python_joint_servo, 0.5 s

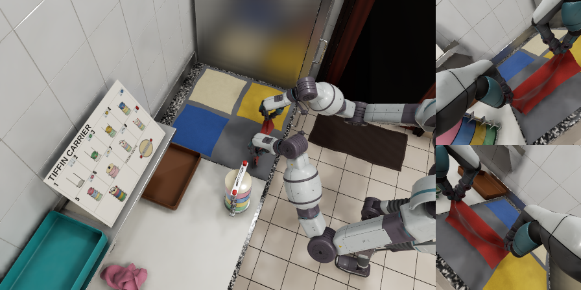R joints 64 20 -23 110 26 -91 14, 782 -101 145, 13 1 -99, 94 32 13, 0, tips 19 49 151, 26 60 154, 5 60 153. L joints 63 20 -26 115 18 -95 24, 760 96 143, 14 0 -99, -98 16 -14, 0, tips 19 -52 153, 28 -62 155, 5 -63 155. Torso joints 448. Base. Camera 622 890 1519, 20 -47 -86, -92 -39 0
right.servo_j([1.120, 0.343, -0.406, 1.923, 0.454, -1.593, 0.239])
right.gripper.move(0.000)
right.move_thumb(0.019, 0.049, 0.151)
right.move_index(0.026, 0.060, 0.154)
right.move_middle(0.005, 0.060, 0.153)
left.servo_j([1.094, 0.345, -0.454, 2.004, 0.319, -1.658, 0.428])
left.gripper.move(0.000)
left.move_thumb(0.019, -0.052, 0.153)
left.move_index(0.028, -0.062, 0.155)
left.move_middle(0.005, -0.063, 0.155)
torso.move(0.448)
base.move(0.000, 0.000, 0.000)

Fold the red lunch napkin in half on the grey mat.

right.servo_j([1.096, 0.329, -0.422, 1.834, 0.405, -1.494, 0.234])
right.gripper.move(0.001)
right.move_thumb(0.024, 0.066, 0.145)
right.move_index(0.028, 0.045, 0.148)
right.move_middle(0.006, 0.054, 0.150)
left.servo_j([1.086, 0.348, -0.477, 1.888, 0.327, -1.522, 0.380])
left.move_thumb(0.024, -0.076, 0.143)
left.move_index(0.029, -0.046, 0.148)
left.move_middle(0.007, -0.053, 0.150)
